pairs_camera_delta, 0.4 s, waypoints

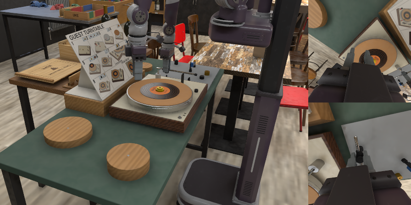R 69 -184 1561, -3 89 46, 37 -42 83, 23. L -64 -106 1074, -3 89 46, -21 -46 86, 32. Base. Camera 608, 2 -89 -46

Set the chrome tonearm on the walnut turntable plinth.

R: position x=-22 y=-36 z=-82 rotation rx=-0.1 ry=+0.2 rz=-0.5 grip=-23 | L: position x=+0 y=+0 z=-1 | base forward=+0 left=+0 turn_left=+0.0
